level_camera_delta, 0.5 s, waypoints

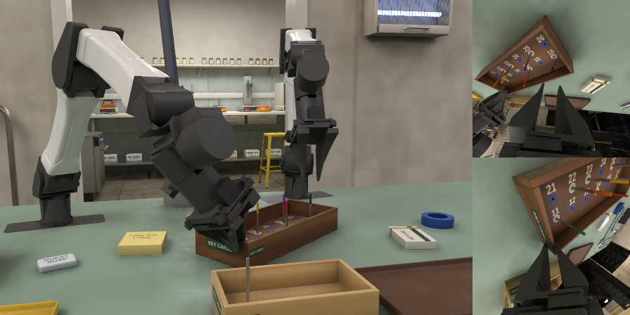R -3 220 624, 61 77 17, 55 -57 61, 15. L 150 152 830, 3 91 -42, 100 0 5, 26. Camera 262, 0 14 99, 100 1 0

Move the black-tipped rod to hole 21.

R500500500500500500499 L498546499500500500500
